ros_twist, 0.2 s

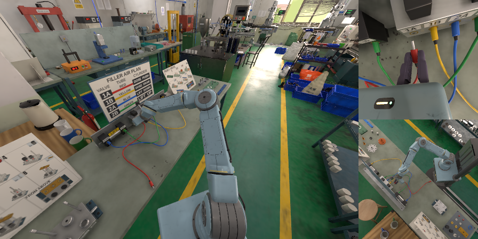R 691 222 90, 50 40 -77, 62 -78 0, 12. Camera 21 158 641, 71 -23 -66, -31 -95 0

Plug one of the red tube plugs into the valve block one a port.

twist: {linear: {x: 0.022, y: 0.014, z: -0.089}, angular: {x: 0.00, y: 0.00, z: 0.06}}
gripper: {position: 0.000}
